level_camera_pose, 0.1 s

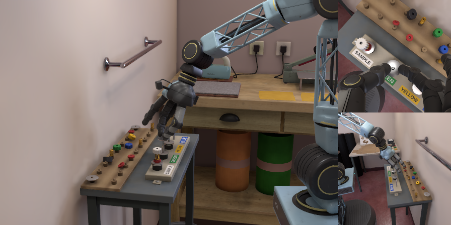R -15 504 1473, -40 90 -18, -41 0 91, 14, tips 0 -20 176, 30 99 174, 0 17 178, -30 99 174. Camera 607, 0 28 96, 100 0 0
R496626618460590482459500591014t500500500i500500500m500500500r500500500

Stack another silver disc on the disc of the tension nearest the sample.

R496627618460590482459500591000t500505498i500499500m500492497
